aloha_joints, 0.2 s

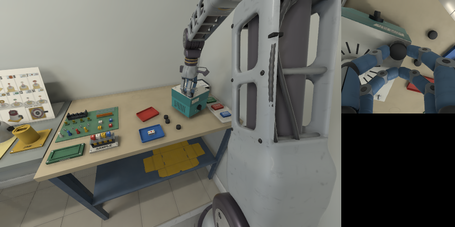R joints 13 24 95 0 61 -145, 852 -122 170, 0 0 -100, -67 74 0, 21, tips 19 -18 146, 18 19 146, -18 6 142, -18 -5 142. Torso joints 319. Base. Head -19 39. Camera 321 162 503, 74 -26 -63, -33 -94 0
[0.222, 0.419, 1.664, 0.000, 1.060, -2.523, 0.17, 0.019, -0.018, 0.146, 0.018, 0.019, 0.146, -0.018, 0.006, 0.142, -0.018, -0.005, 0.142, 0.319, 0.000, 0.000, 0.000, -0.334, 0.677]

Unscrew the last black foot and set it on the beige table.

[0.215, 0.409, 1.680, -0.001, 1.054, -2.848, 0.05, 0.019, -0.001, 0.138, 0.018, -0.005, 0.136, -0.018, -0.006, 0.136, -0.018, 0.006, 0.136, 0.319, 0.000, 0.000, 0.000, -0.335, 0.677]
